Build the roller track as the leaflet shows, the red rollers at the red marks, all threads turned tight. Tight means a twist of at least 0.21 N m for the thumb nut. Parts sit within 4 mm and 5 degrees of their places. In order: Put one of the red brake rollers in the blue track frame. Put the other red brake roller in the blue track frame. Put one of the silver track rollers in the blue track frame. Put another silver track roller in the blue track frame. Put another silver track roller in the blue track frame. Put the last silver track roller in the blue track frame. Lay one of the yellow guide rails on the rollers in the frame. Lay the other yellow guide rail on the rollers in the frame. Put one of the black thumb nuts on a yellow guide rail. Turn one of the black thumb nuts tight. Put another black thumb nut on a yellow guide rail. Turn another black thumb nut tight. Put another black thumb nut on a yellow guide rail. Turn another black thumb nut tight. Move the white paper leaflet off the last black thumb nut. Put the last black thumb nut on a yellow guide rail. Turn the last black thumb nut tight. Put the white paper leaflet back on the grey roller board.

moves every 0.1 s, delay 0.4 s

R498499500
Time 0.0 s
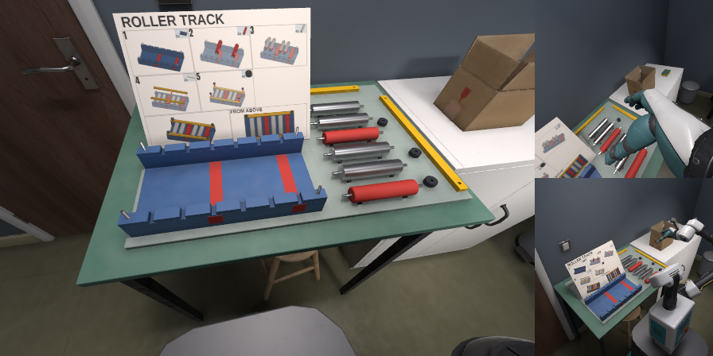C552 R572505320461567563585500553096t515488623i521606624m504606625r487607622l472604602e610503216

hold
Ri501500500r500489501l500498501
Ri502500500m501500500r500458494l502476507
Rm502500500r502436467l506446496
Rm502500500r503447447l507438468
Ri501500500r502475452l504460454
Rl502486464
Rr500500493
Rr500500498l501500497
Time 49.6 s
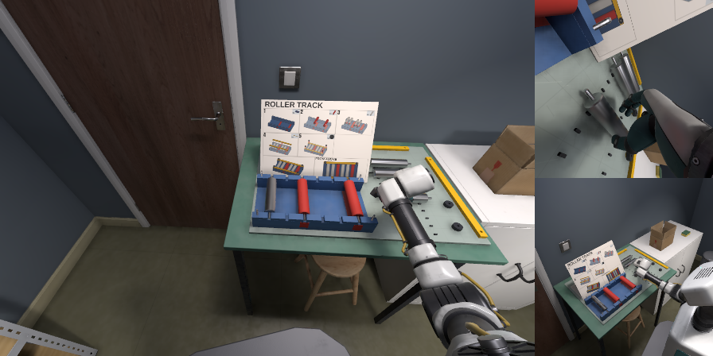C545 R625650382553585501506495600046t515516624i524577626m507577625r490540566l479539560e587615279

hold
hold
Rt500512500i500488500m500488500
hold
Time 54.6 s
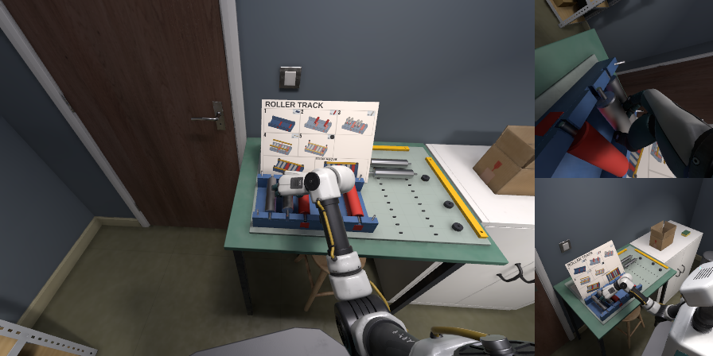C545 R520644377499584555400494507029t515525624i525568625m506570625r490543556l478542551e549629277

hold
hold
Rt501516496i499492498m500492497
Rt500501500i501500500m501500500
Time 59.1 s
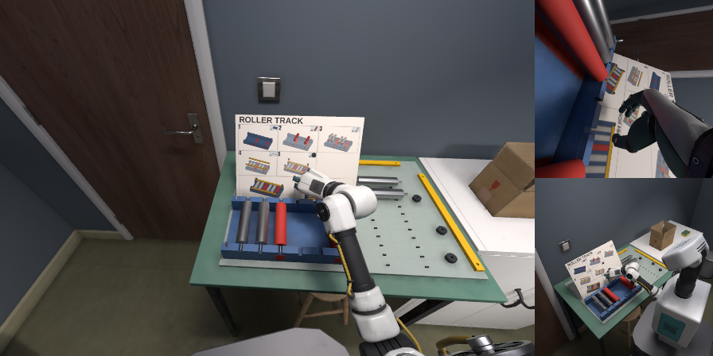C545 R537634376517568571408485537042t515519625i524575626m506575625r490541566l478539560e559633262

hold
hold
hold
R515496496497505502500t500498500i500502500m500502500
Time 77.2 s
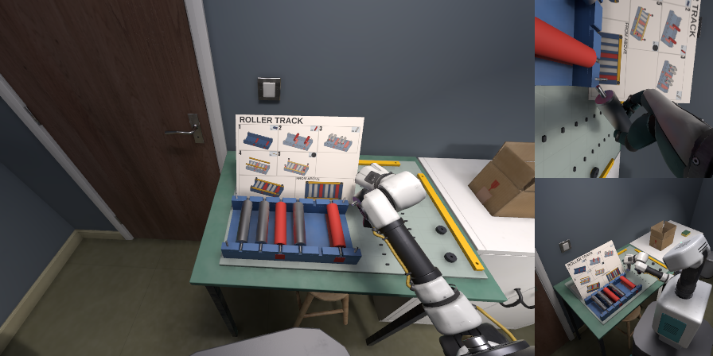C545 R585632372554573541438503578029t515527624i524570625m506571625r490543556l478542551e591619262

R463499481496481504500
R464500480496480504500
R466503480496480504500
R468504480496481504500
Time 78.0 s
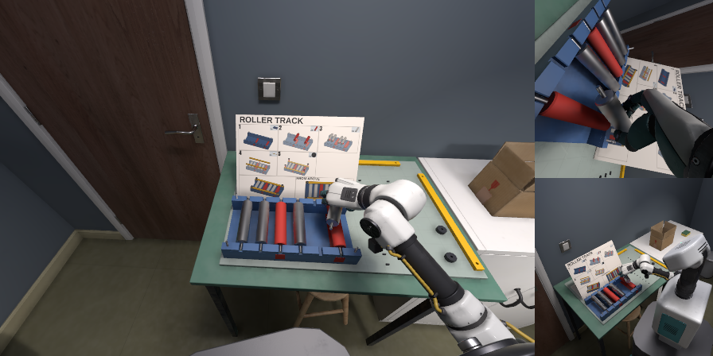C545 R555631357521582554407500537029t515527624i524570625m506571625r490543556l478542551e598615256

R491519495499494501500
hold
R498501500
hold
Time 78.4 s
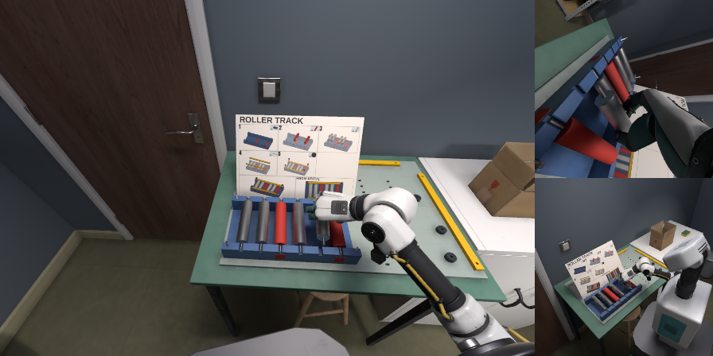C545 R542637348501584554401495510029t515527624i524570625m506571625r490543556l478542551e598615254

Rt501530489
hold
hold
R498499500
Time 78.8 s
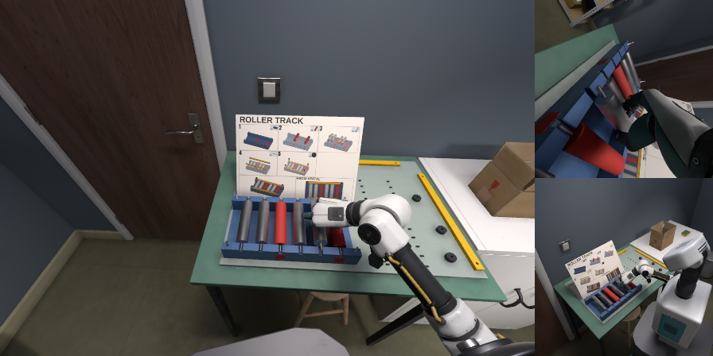C545 R541641348499585553400495506029t515527624i524570625m506571625r490543556l478542551e595618252

R498500501
hold
hold
hold
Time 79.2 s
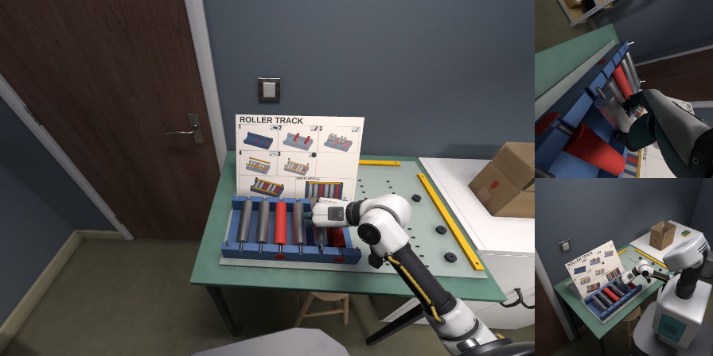C545 R541641348499585553400495506029t514526624i524570625m506571625r490543556l478542551e595618252

R499502501501500500500
R500507501
R499509501t504530489i498484496
R499509500
R498508500
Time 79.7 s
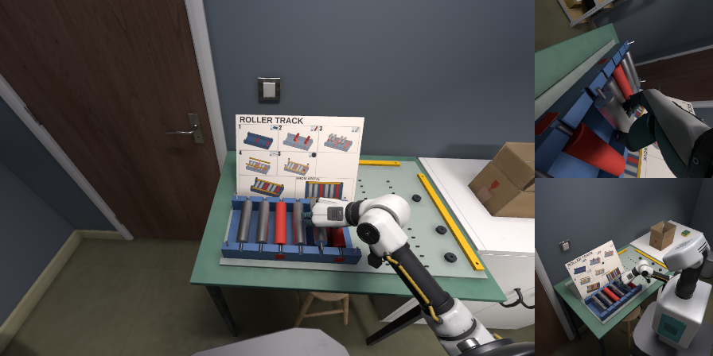C545 R541641348499585553400495506029t514526624i524570625m506571625r490543556l478542551e594619252

R499507500
R499503500
hold
R498500500
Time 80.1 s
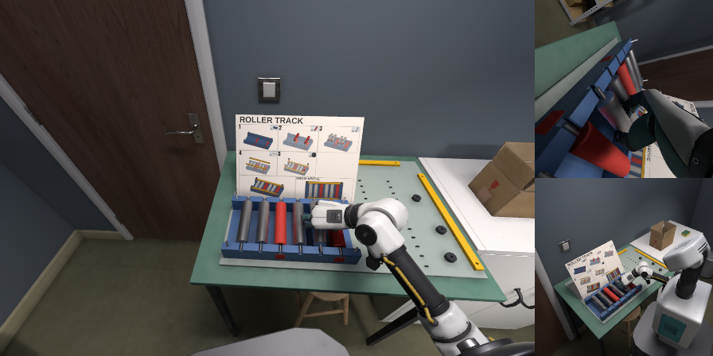C545 R541645348499584554400495506029t514526624i524570625m506571625r490543556l478542551e592621251

hold
hold
R498500500t501516495i499492498m500492497
Rt500499500i500499500m500499500
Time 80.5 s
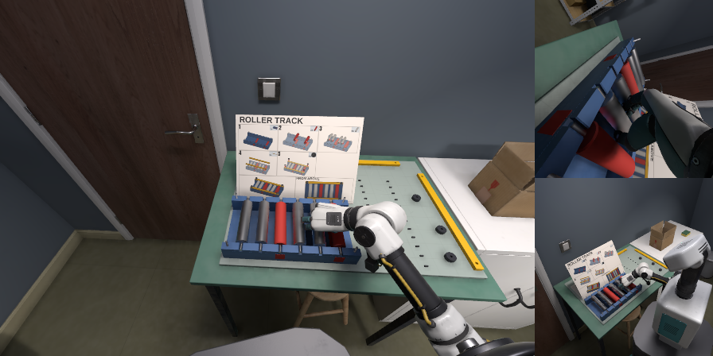C545 R541647349499584554400494506029t515526624i524570625m506570624r490543556l478542551e591621250

Rt500498500i500502500m500502500
Rt500497500i500505500m500505500
Rt500497500i500505500m500506500
hold
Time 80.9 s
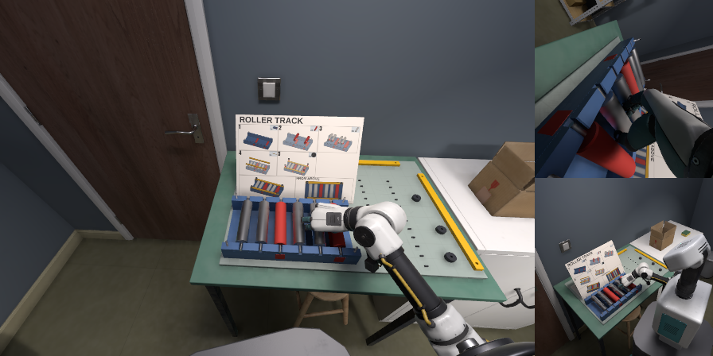C545 R541647348499584554400494506029t515526624i524569625m506570624r490543556l478542551e591621250

Rt500496500i500504500m500506501
Rt500495500i500505500m501507501
Rt501494500m501508501
Rt501493500i501506500
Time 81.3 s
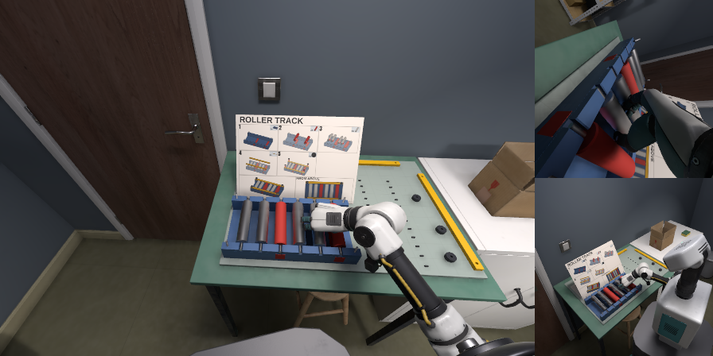C545 R541647348499584554400494506033t514523624i524572625m505571624r490543556l478542551e591621250

R498495501m501509501
R498485501t501492500i501506500m501509501
R501477502499503500500t501493500i501506501m501507501
R507475504497507500500t500498500i500500501m500497500r500499502l500499501
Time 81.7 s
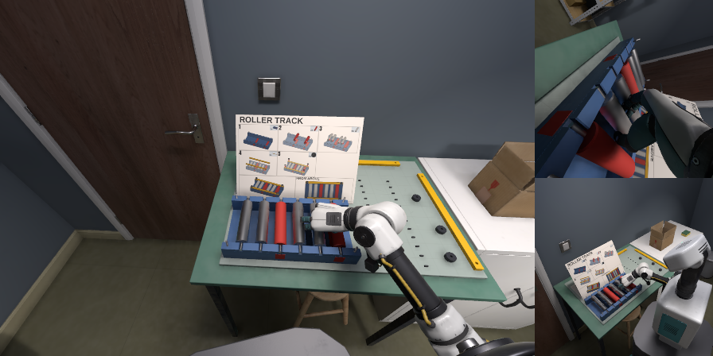C545 R541647349499584554400495506034t514524624i524573625m505572624r490543556l478542551e591621250

R513481506495512500500t500502500i499497500m500494500r500499504l500499504
R518489508494515500500t500503501i499496500l501497504
R520494509493518501500r500499506l501499505
R521495510493519501500
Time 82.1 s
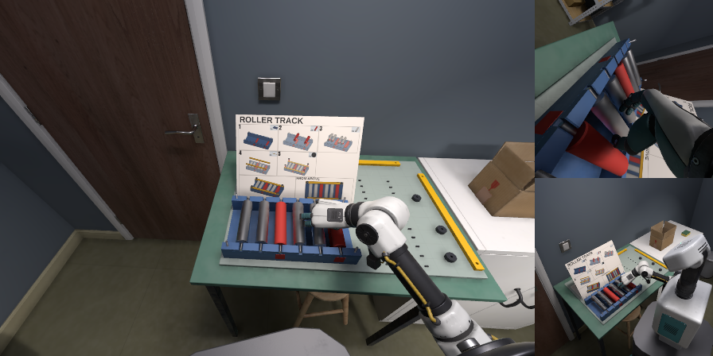C545 R541642349500584553400495508048t515516624i525578625m506581625r490543556l478542551e594619252

R521496509494520502500i500499500r500499505l500500503
R521496509494520502500r500499503
R521497508495520502500r500500502l500500502
R521496509495520502500r500500501
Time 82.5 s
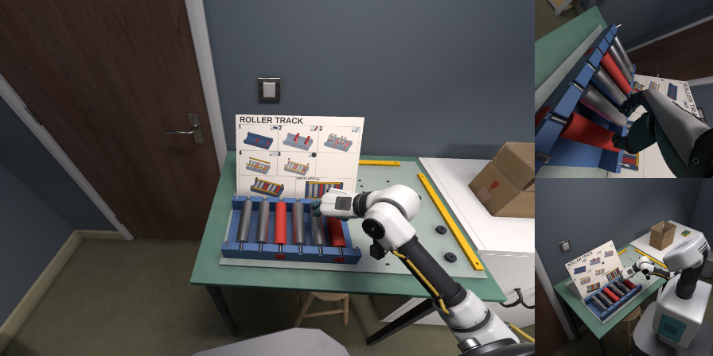C545 R549637351509589545404495528042t515518624i524576625m506575625r490541560l478539555e599614255

R521497508496520502500
R521496508497519502500l501500501
R521497508497519502500
R523497508498520502500
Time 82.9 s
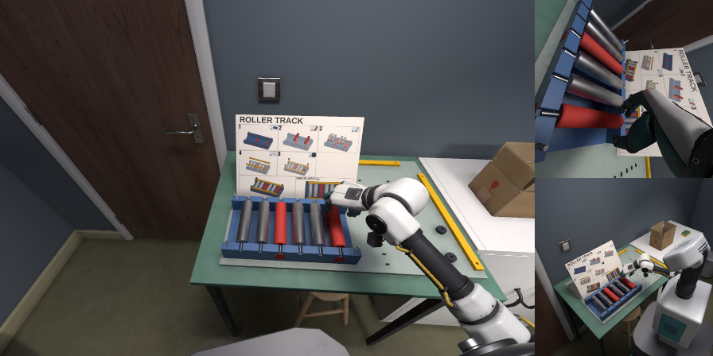C545 R557636354516592535414496551042t515518624i524575625m506575625r490540565l478539558e603611257

R522498508498521502500
R523498508499520502500
R523498508499520503500
R524499507499520503500
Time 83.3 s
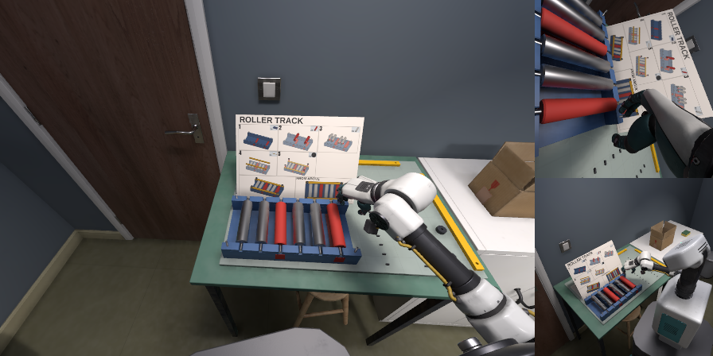C545 R568635357522595523434497575042t515518624i524575625m506575625r490540566l479539559e605608258

R524500507500520503500
R525500506500520502500
R526500506500520502500
R526501506500520502500
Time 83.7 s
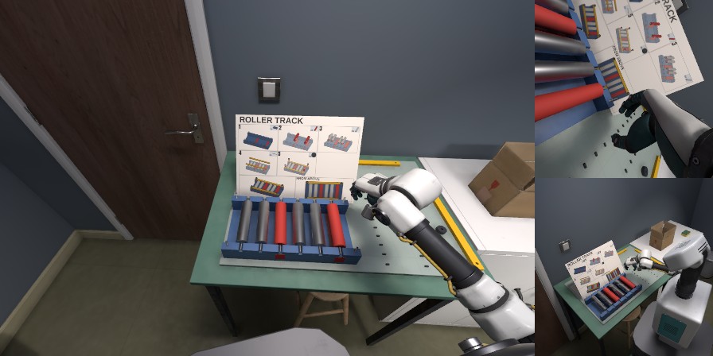C545 R578635360523596514459496591042t515518624i524575625m506575625r490540566l479539559e606606259

R527503506500520503500
R527503505501520503500
R528503504501520503500
R528503504501520503500
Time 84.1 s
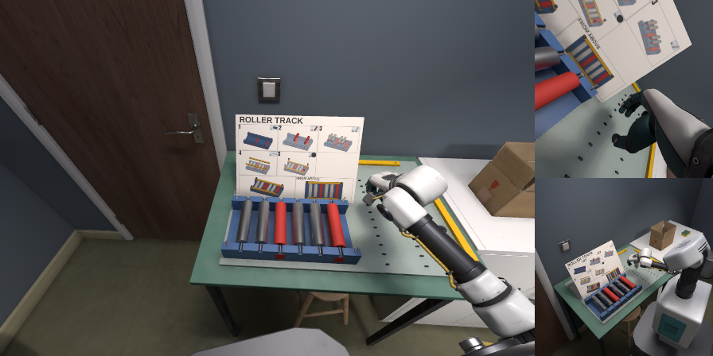C545 R589635363522597507487496599042t515518624i524575625m506575625r490540566l479539559e607605260

R528503504501519503500
R528503504501520503500
R527503503501520503500
R527504503502520503500
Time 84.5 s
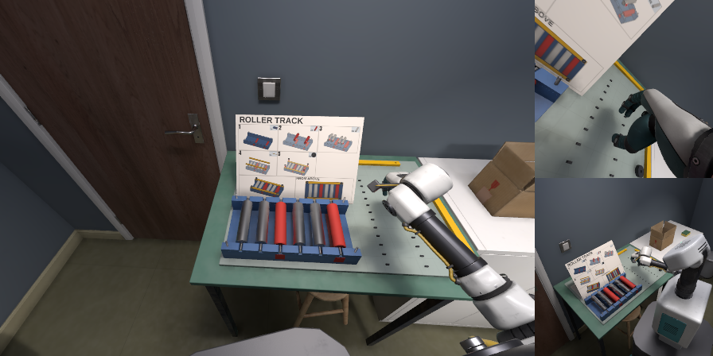C545 R601637364518598502516495599042t515518624i524575625m506575625r490540566l479539559e607604262

R527503502502519503500
R527503501502519503500
R527502501503520504500
R525502501503520504500
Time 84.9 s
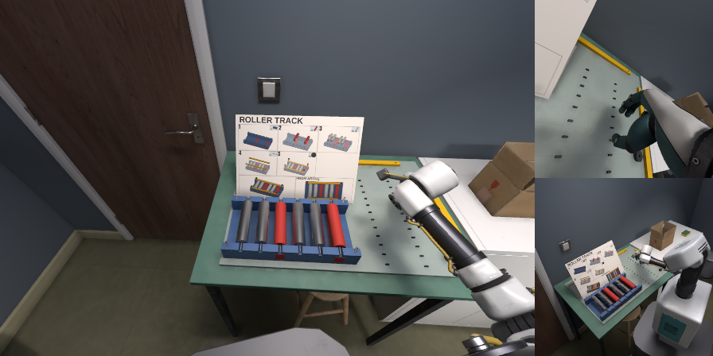C545 R612639366513599499543495590042t515518624i524575625m506575625r490540566l479539559e606604265

R525501501504520503500
R524502500504520503500
R524502499504519503500
R523501499504519503500
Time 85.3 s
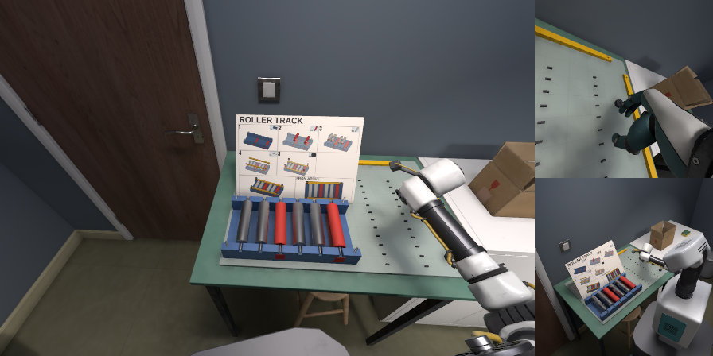C545 R623641367508600499564496577042t515518624i524575625m506575625r490540566l479539559e605604268

R523501498505520503500
R522501498505519503500
R522501497505519503500
R521501497506519502500
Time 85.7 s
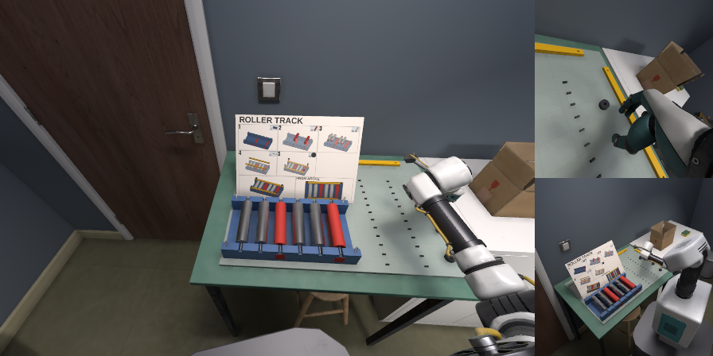C545 R634642367502600503585497552042t515518624i524575625m506575625r490540566l479539559e603604271

R521501497506520502500
R520502496506519502500
R516506496505516501500
R511513497504512501500
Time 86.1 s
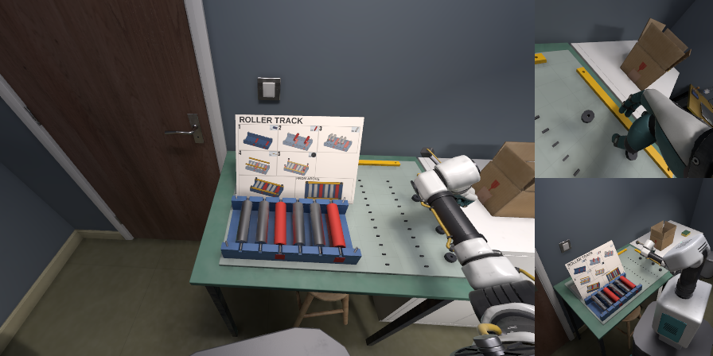C545 R644644367499600510596498527042t515518624i524575625m506575625r490540566l479539559e602603275

R505513498502507500500
R502507498
hold
hold
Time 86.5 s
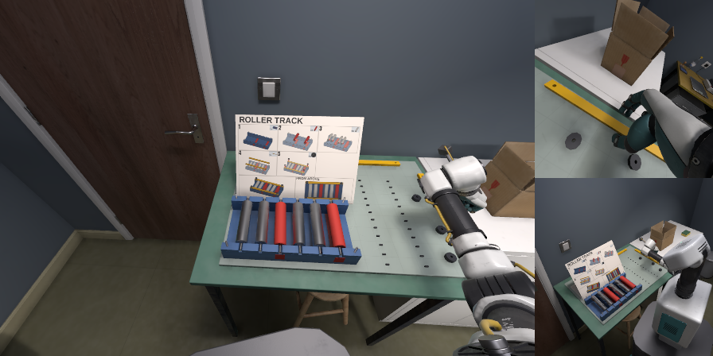C545 R652646366500598518600500500042t515518624i524575625m506575625r490540566l479539559e600603279

hold
hold
hold
hold
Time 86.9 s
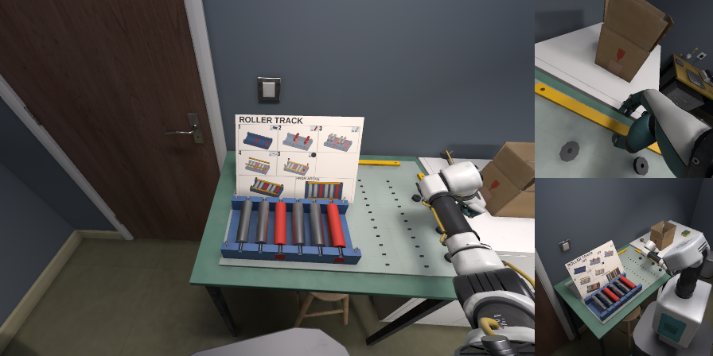C545 R654650366501598520600500494042t515518624i524575625m506575625r490540566l479539559e598604281

R499497498
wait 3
Rt500505500i500495500m500496500
hold
Rt500505500m500496500
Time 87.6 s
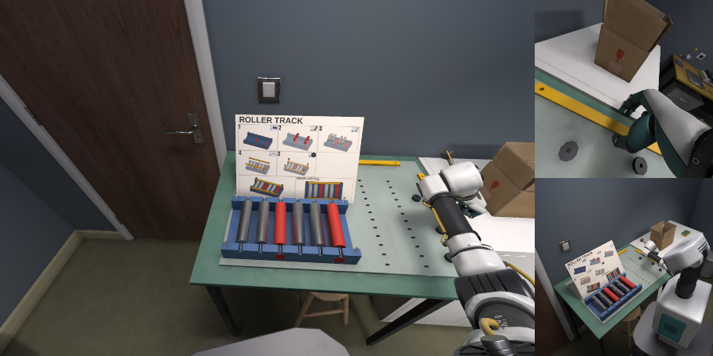C545 R654649365501598520600500494042t515518624i524575625m506575625r490540566l479539559e599604280

Rt500504499
R499499499t501510498i499495499m500496499r500500498l500500498
R499504499501500500500t500503500i500498500m500499500r500501500l500499500
R499511499t500506499i500496499m500497499r500500498l500500499
R498515499t499495501i500503501m500501501r500500501l500500501
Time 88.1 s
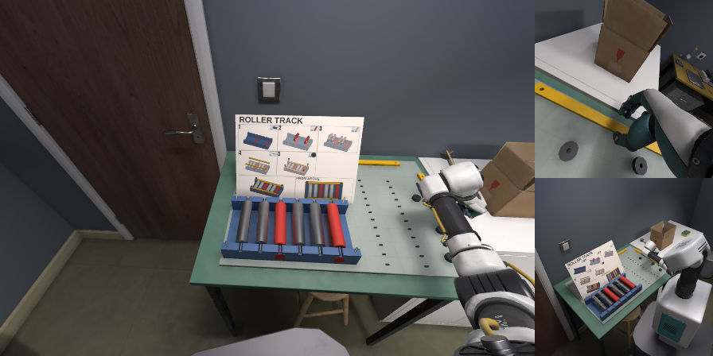C545 R654649365501598520600500494032t515523625i524570625m506571625r490540566l479539559e599604280

R498513499
R499507499
Ri500501500
hold
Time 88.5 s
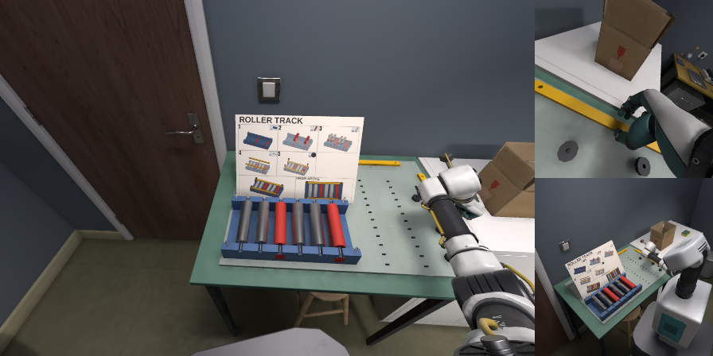C545 R654653365501598521600501494023t516529624i524567625m506568624r490540565l479539559e598605280

hold
Rt500512500i500487500m500488500
hold
Rt500505500i500495500m500496500
Rt501502498i500502498m500499497r500500499l500500499
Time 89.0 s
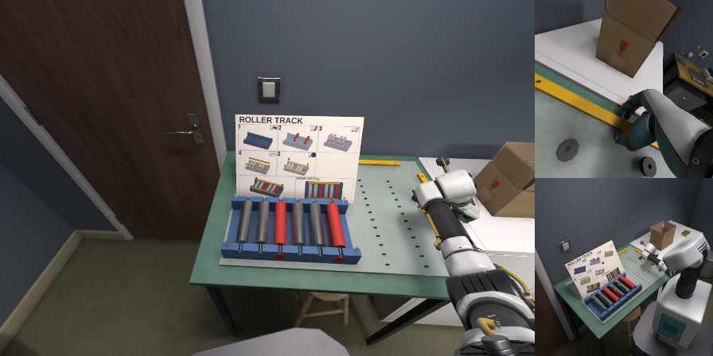C545 R654656365501598521600500494030t515524624i523570626m506570625r490540566l478539559e596606281

Rt501506496i499500497m499498496r500500497l501500497
Rt501506497i499498498
R498492499t501507499i499494499m499493498r500500497
R498481499i499493499m500492498r500500497l501500498
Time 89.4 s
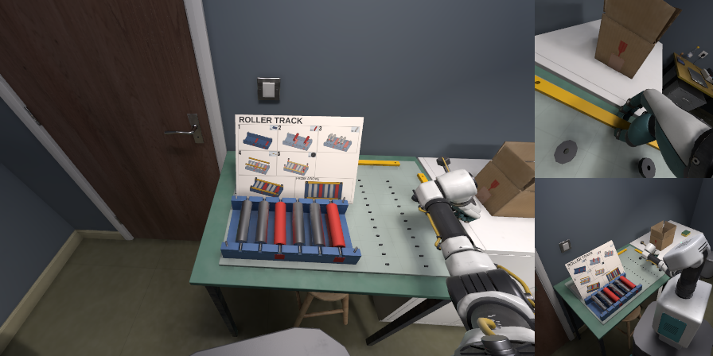C545 R655656365501598521600500494020t515530625i524563627m507566627r490540566l478539559e596606281

R495469499501502500500l500500498
R491462499500507500500t501508498m500496499r500500497l500500498
R485465501499512501500t501510498i500495499r500500497l500500498
R480474504498516502500t501510497l500501498
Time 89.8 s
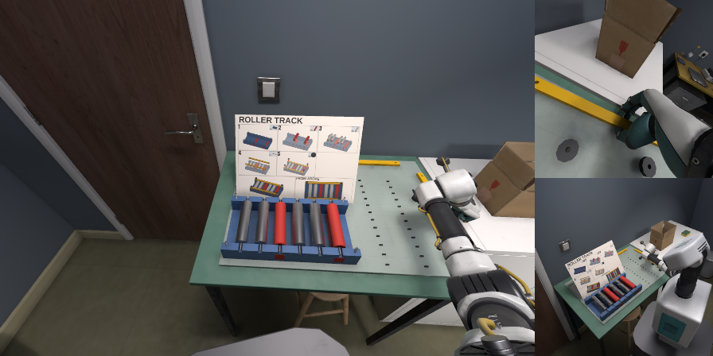C545 R654655365501598521600500494019t515532623i523565625m506566625r490540562l479539556e596606281

R475485506498519504500r500501497l500501498
R472489508499519505500
R470486509500518506500
R469482509500516509500t500509498i499494498r499501499l500501499
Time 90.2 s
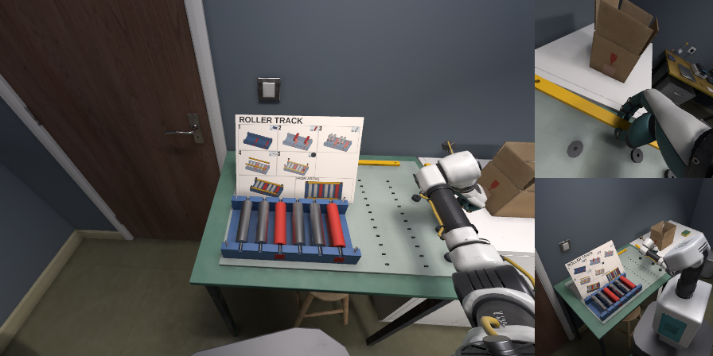C545 R651643366502598521599501486018t515530624i523563625m506564625r490540560l479539554e598603282

R475477508502512513500
R484474505504505516500
R493471500506497516500r500502499
R496471497506489514500
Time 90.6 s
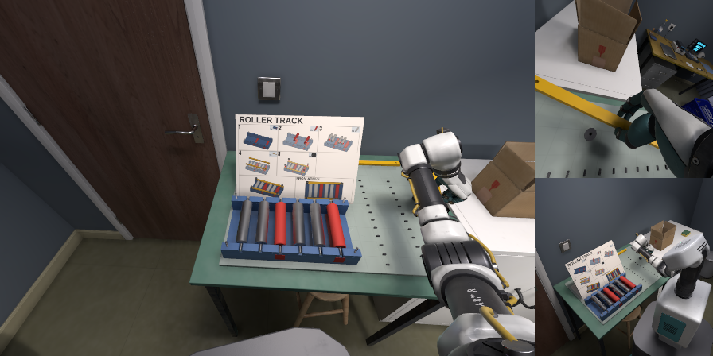C545 R639637369500598519590508458018t515531624i524564626m506564625r490541557l478540552e588602294

R496472496505485511500
R493474496505483508500
R489476495504481507500
R486479494503480505500
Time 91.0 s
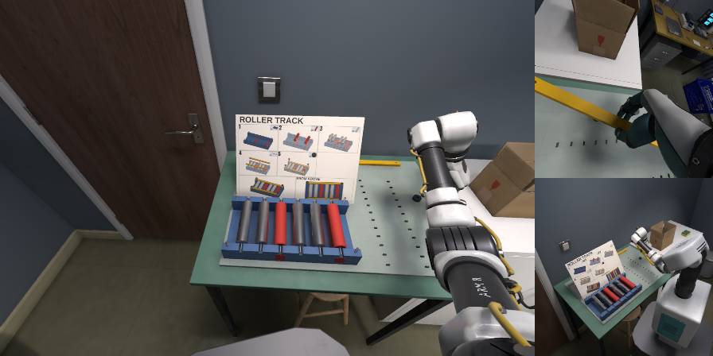C545 R633627372480595525585529455018t514531624i524563625m506564625r490542556l478541551e589596298

R485480494502480504500
R483483493501481503500
R480484492501481503500
R478487491500480502500t502510497i499496499
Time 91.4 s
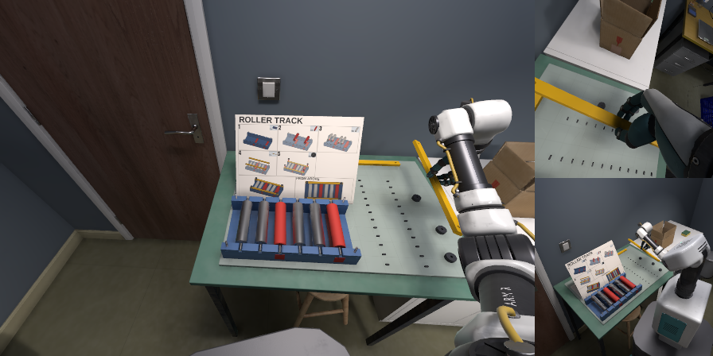C545 R629618371463590523589541480018t514531624i524563625m506564625r490543556l478541551e599593292

R477488491500480502500
R476490490499480502500
R475492489499480501500
R474494488498480501500
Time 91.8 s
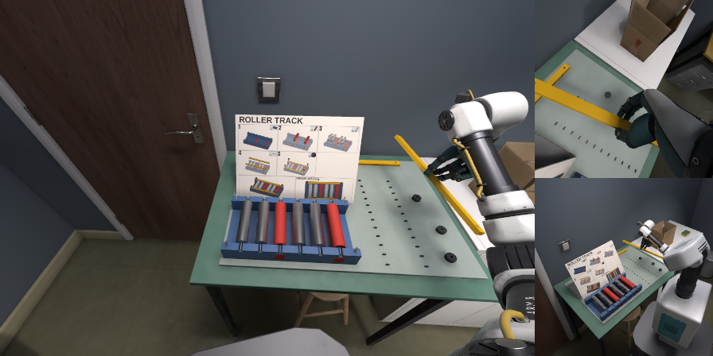C545 R621612368455588513589545505018t514531624i524563625m506564625r490543556l478541551e606589286

R473495488498480501500
R473496487498481501500
R473498486498481501500
R473499485498480500500
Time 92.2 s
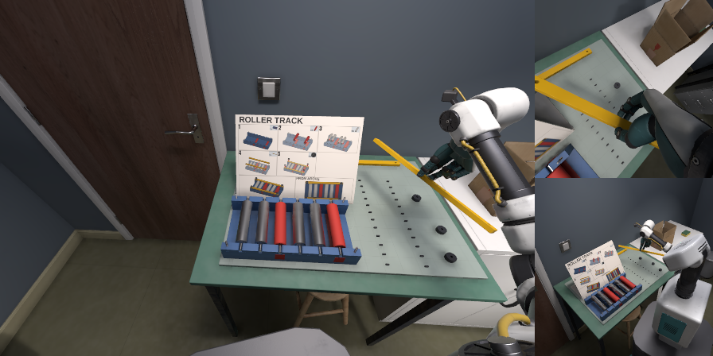C545 R611609363452587498583547529018t515531624i524564625m506565625r490543556l478541551e611586281

R473500485498480500500t501508498i499494498m500495498
R474501484497481501500
R474502484497481501500
R474503484498480501500
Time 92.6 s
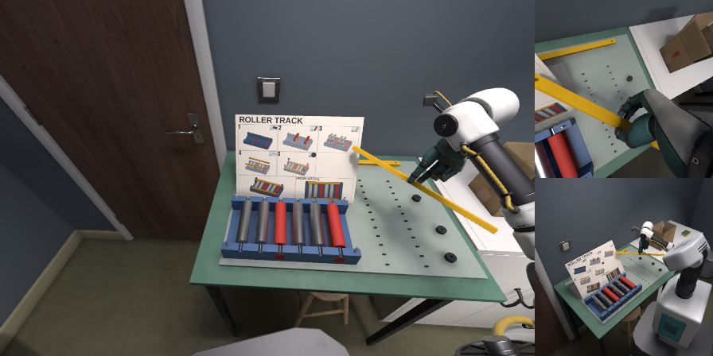C545 R600608358453587482572549550018t515531624i524564625m506565625r490543556l478541551e614583277

R473503484499480501500
R473504484499480501500
R474505484499481501500
R474505484499480501500
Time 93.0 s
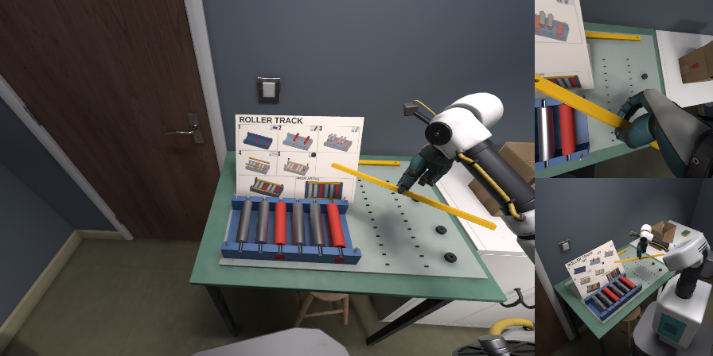C545 R590610351460586467555551566018t515531624i523564625m506564625r490543556l478541551e615582275

R474505486500480501500
R473506488502481502500
R473506490504481503500
R474506492505481503500
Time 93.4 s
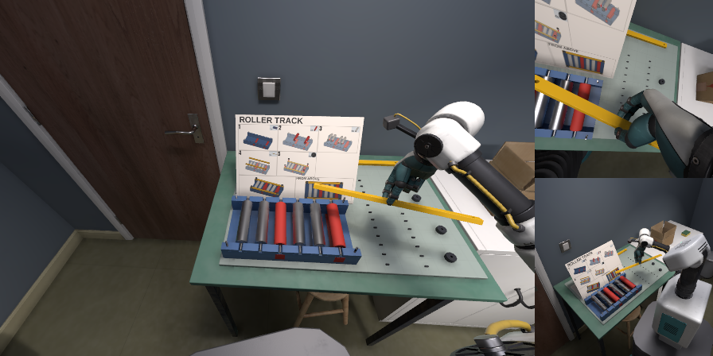C545 R580612344470585456534552578018t515531624i523564625m506564625r490543556l478541551e615584274

R473505497507482503500
R471505502509484503500
R470503509512486503500
R469502515515489504500i500495499
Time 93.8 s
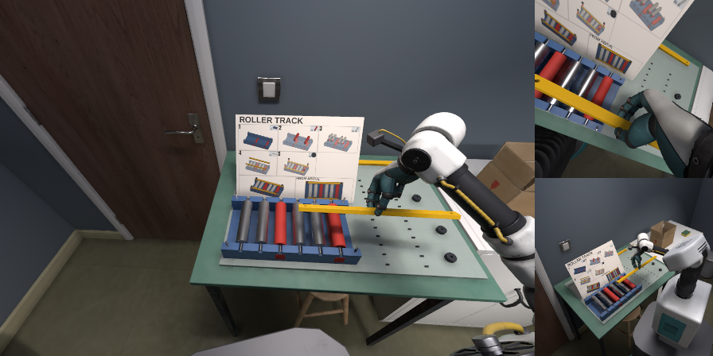C545 R570615339481586452510550586018t515531624i523564625m506564625r490543556l478541551e614588273

R469501523517493504500
R469500530518497504500
R468498535518502504500
R467498537517507503500
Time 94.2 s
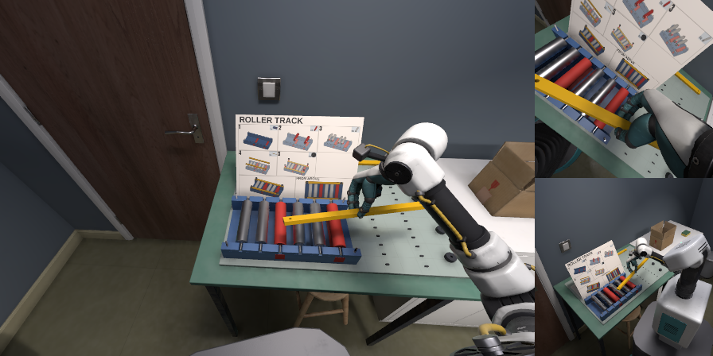C545 R561617340487590459490540591018t515531624i523564625m506564625r490543556l478541551e605601274

R465499536514511503500
R462501532510513502500
R459505528506513500500
R456512522503512499500
